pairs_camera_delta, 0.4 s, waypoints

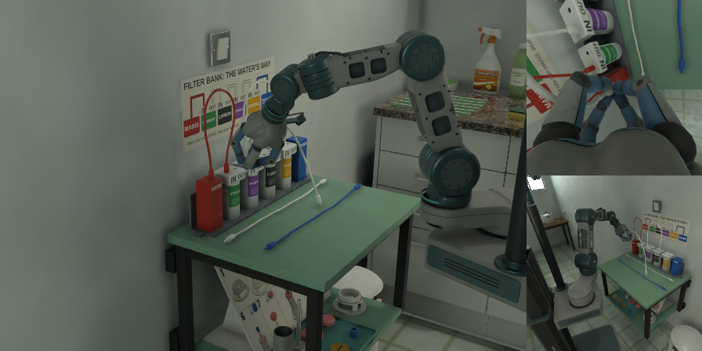R -36 -34 1615, -37 64 67, -23 64 -74, 7, tips 0 -18 156, 9 0 155, 0 8 156, -16 0 156. Camera 719, 1 -94 -34

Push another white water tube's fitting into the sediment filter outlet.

position x=-10 y=-17 z=+73 rotation rx=-2.3 ry=+1.1 rz=-3.1 grip=-7 thumb thumb_x=+0 thumb_y=+18 thumb_z=-10 index index_x=-24 index_y=+0 index_z=-17 middle middle_x=+0 middle_y=-25 middle_z=-18 ring ring_x=+27 ring_y=+0 ring_z=-17
